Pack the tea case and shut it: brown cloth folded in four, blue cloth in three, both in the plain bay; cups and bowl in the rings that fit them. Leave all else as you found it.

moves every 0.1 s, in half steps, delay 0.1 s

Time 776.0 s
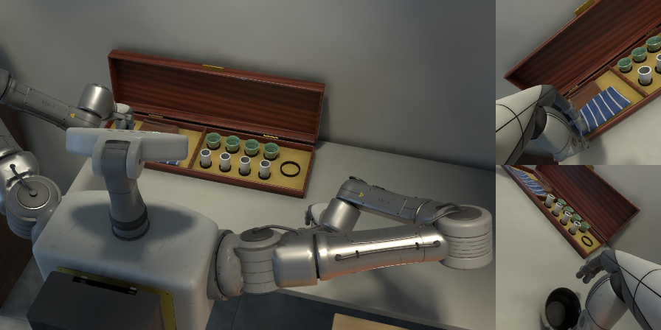C546 R547825496499600500489500599089t510498634i526604635m507603635r489543571e601725421 L411805571498600491477491403009t517462635i524437635m506437636r489436632e336707516

R497538497
R499536496
R499532498
R499526498
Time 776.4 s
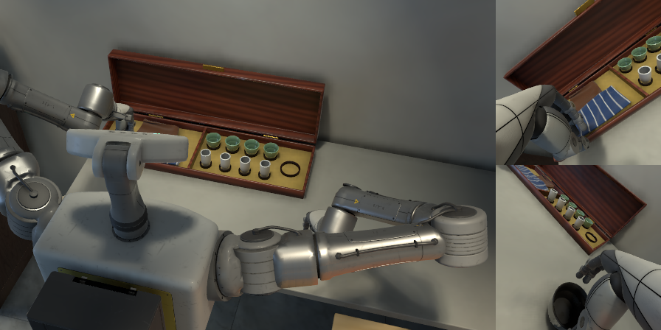C546 R546832496499600500489500599089t510498634i526604635m507603635r489543571e601728423 L411806571498600491477491403009t517462635i524437635m506437636r489436632e336707515

R498520499
hold
hold
R499498498
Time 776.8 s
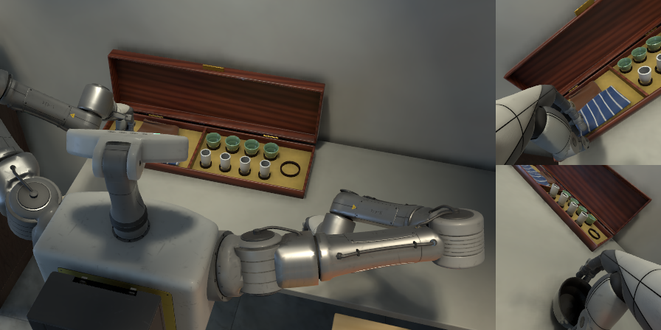C546 R546836496499600500489500599089t510498634i526604635m507603635r489543571e601732425 L411805571498600491477491403009t517462635i524437635m506437636r489436632e336707515

hold
Rt500502500i500498500m500498500
Rt501505500i500495500m500495500
hold
Rt501505500i500495500m500495500
Rt501505500i500495500m500495500
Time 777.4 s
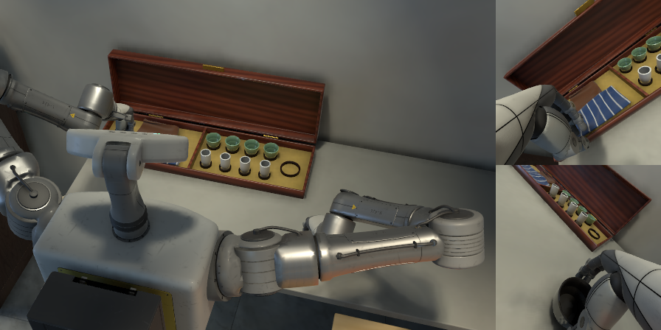C546 R546836496499600500489500599081t511502634i525600635m507600635r489543571e601732425 L411805571498600491477491403009t517462635i524437635m506437636r489436632e336707515

Rt501505500i500495500m500495500
Rt501505500i500495500m500495500
Rt501505500i500495500m500495500
Rt501505500i500495500m500495500
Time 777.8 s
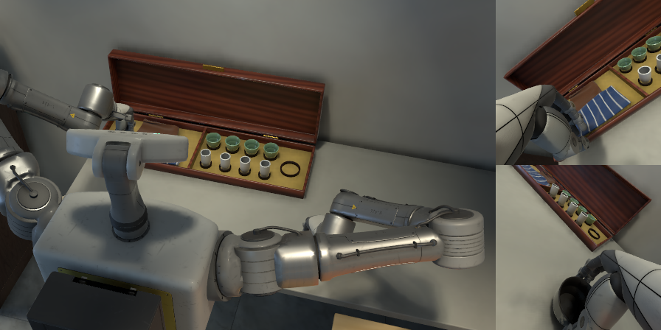C546 R546836496499600500489500599070t512507634i525594635m507594635r489543571e601732425 L411805571498600491477491403009t517462635i524437635m506437636r489436632e336707515

Rt500499500i500495500m499500500
Rt500505500i500498500m500498500
Rt501512500i500497500m500496499r500500497
Rt501518499i499495500m500493499
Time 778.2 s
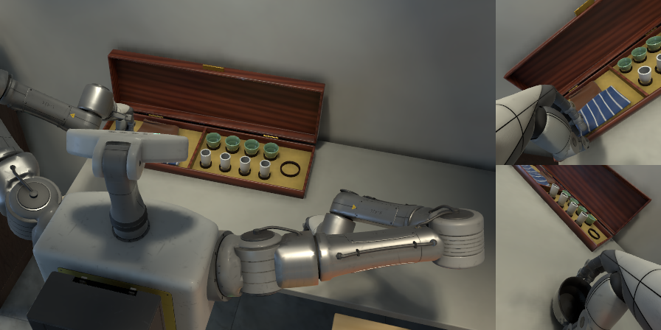C546 R546836496499600500489500599067t512509634i526591635m507592635r489543571e601732425 L411805571498600491477491403009t517462635i524437635m506437636r489436632e336707515

Rt501516499i499494500r500500497
Rt501516499i499492500m500492499r500500497
Rt501515499r500500497
Rt501515499r500500497
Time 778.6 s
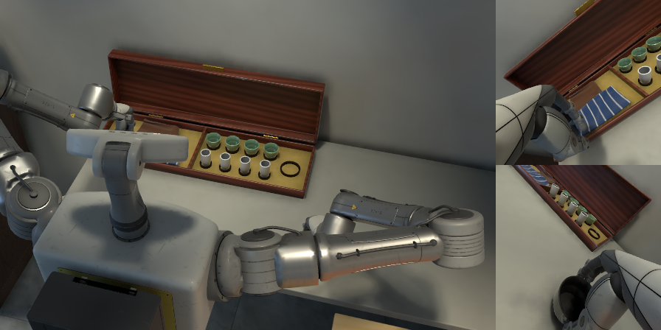C546 R546836496499600500489500599065t512510634i526592636m507592635r489543567e601732425 L411805571498600491477491403009t517462635i524437635m506437636r489436632e336707515

Rt501515499r500501497
Rt501515499r500501497
Rt501515499r500501497
Rt501515499
